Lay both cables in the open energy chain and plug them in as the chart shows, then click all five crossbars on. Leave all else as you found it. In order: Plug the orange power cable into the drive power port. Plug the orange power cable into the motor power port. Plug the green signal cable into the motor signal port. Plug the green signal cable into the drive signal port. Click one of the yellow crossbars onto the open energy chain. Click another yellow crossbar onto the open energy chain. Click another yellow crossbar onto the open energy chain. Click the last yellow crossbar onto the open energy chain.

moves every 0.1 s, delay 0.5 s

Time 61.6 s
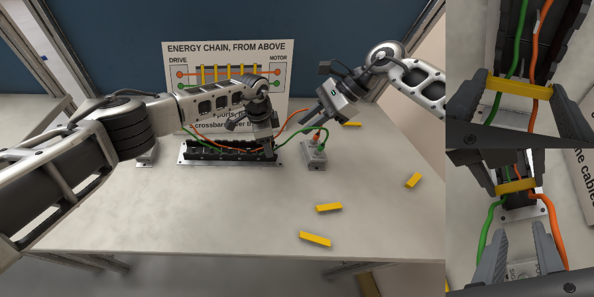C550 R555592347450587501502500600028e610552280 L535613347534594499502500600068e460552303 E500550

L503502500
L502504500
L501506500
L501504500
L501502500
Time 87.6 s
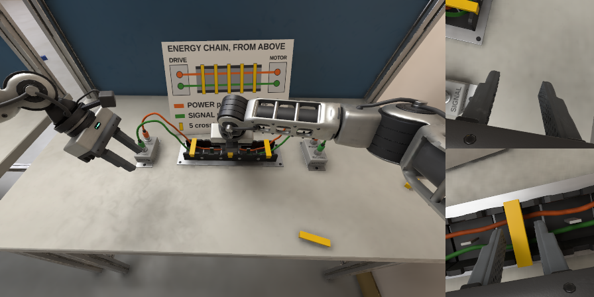C550 R506616348501594534600500498033e572554303 L446593318550587499498500400044e376540261 E500550

R542482470500509500500 L561506478501505503500
R549489467500511500504 L562506478500505503500
R552493466500512500500 L561507478500505502500
R553493466500512500503 L561506478501505502504
R554493466499512499500 L560507478501504503500
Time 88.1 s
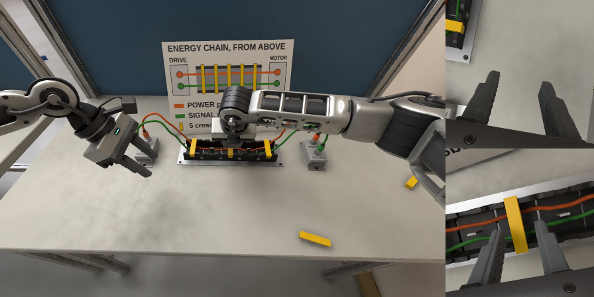C550 R510607343502594534600500495038e580549302 L463595313548588497494500400044e381543272 E500550

R555494469499512499500 L561507479501504503497
R558495476499512500500 L561507479500505503500
R560496483499512500500e540484452 L561506478500505502500
R562498492499512500500e534481451 L561506478501505502500
R562499499500512500504 L560506478501505502500
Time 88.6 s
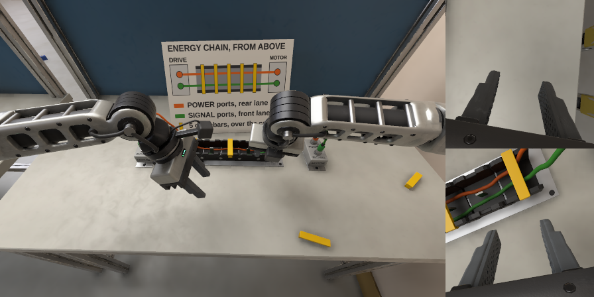C550 R536601326508594534597501475045e604546289 L495598301542590494485501401048e404551293 E500550

R563500504500512499500 L558506479501504502500
R563500506500512499497 L555506481500504502500
R562500507500512500500 L546505484500504502500
R562500507500511500500 L535503488
R562500506500511500500 L519502494501501500500
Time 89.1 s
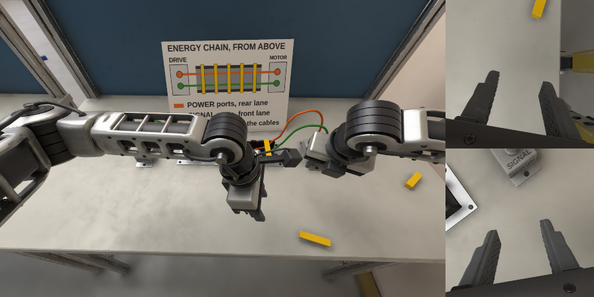C550 R567598317515594531589501455045e623538264 L528602290537593491476500403045e440555304 E500550

R562500506500512499500 L506501498
R561502505500512499500
R560504504500511500500
R554509500500510500500
R546512497500509500500
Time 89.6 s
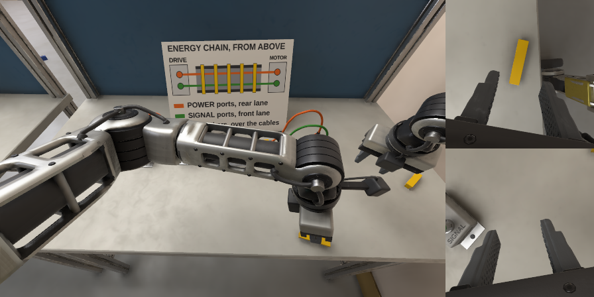C550 R601599320521594527578500437046e629533246 L552605282533594490470500404045e464556301 E500550

R533513495500507499500
R523510496500505499500
R512505498
R504502499
hold
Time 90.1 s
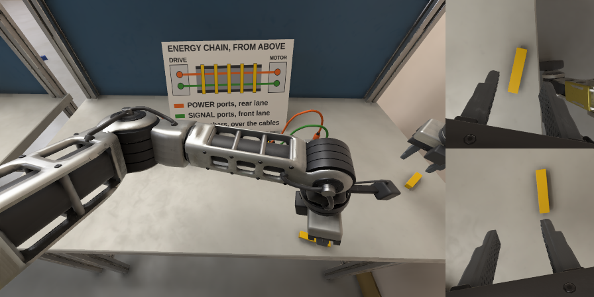C550 R631601322526594521563500422046e630532241 L553605282533594490470500405045e464556301 E500550

hold
R500509501500501500495 L501510500500500500496
R501519501500501500489 L501520500500500500490
R501526502 L502526500
R501527502 L503527500
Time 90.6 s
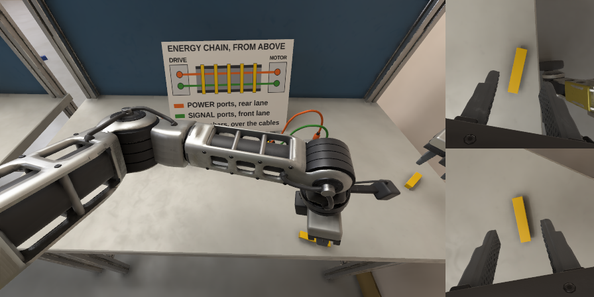C550 R640605321528594520558500419046e630532241 L553605282533594490470500405045e464556301 E500550

R501524502 L503524499
R503519502 L503519499500500500500
R503515502 L504515499
R503512502501500500503 L504512499500500500503
R502507501 L502507499
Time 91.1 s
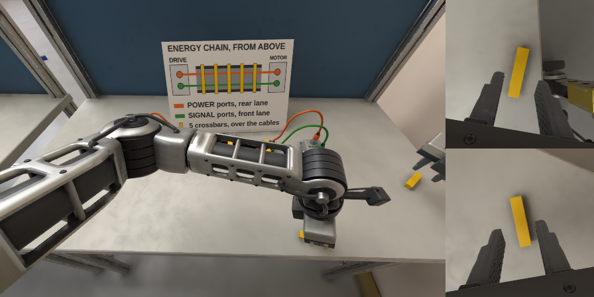C550 R641613321528594519558500418035e629534244 L553613282533594490470500405035e464560299 E500550

R500502501500500500464 L500503500500500500462
R500500500 L500500500
hold
hold
L500500500
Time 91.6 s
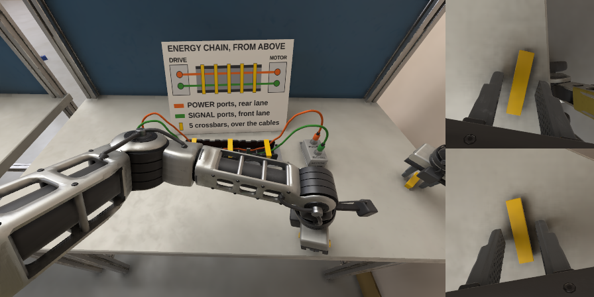C550 R642622322528594520558500418038e628537247 L555622281533594490470500405038e466563297 E500550

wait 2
R499488500 L499489501500499500500
R494477500500499500500 L496478504500497500500
R476475498500496500500 L485477517500487500500
R457480496500492500500 L473483531500476500500
R445484496500489500500 L464488541500468500500
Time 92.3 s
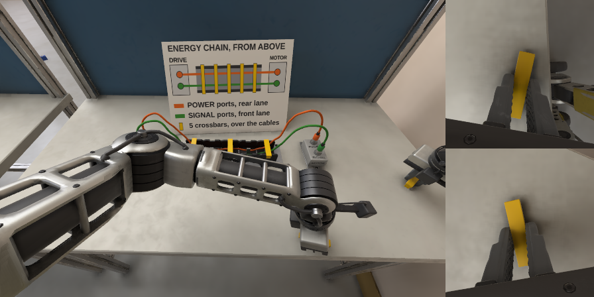C550 R642622322528594520558500418015e628537247 L555622281533594490470500405015e466564297 E500550

R442487495500489500500 L460491544500466500500
R441489494500489500500 L459492546500465501500
R440489494499488500500 L458493546500465501500
R440489494499488500500e498502516 L458493545500465500500
R440488495500489501500e496503521 L457492545500465500500
